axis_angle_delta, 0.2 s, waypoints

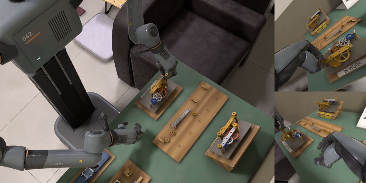R 439 21 63, -39 55 -74, 90 41 -16, 30, tips 17 23 123, 26 70 125, 6 70 125, -15 71 121. L 405 304 88, 4 0 -100, -100 -3 -4, 6, tips 19 -36 123, 25 -59 124, 6 -57 124, -13 -40 60. Base. Camera 793 -231 1158, -35 32 -88, 75 65 -7

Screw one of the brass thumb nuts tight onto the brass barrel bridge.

right position: 0.1 -0.1 0.0; rotation: -0.84 -0.40 -0.36 0.8; gripper: 3.0; thumb: 0.0 0.0 0.0; index: 0.0 0.0 0.0; middle: 0.0 -0.1 0.0; ring: 0.0 0.0 0.0
left position: 0.1 -0.1 0.0; rotation: 0.00 0.00 -1.00 17.9; gripper: 0.0; thumb: 0.0 -2.6 -1.2; index: -0.1 1.7 -0.7; middle: 0.0 1.1 -0.5; ring: 0.0 -0.1 -0.3
